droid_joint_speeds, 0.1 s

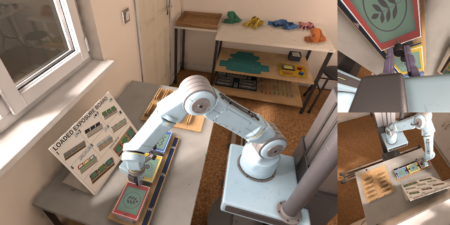R joints -29 44 -4 101 -6 40 -67, 533 233 831, 1 0 -100, 98 -17 1, 20. Torso joints 490. Base. Camera 244 689 1665, 24 -72 -65, -95 -30 -1

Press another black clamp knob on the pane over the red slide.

[0.00, 0.05, 0.00, -0.02, 0.01, -0.03, 0.01, 0.99, 0.000, 0.000, 0.000, 0.00]
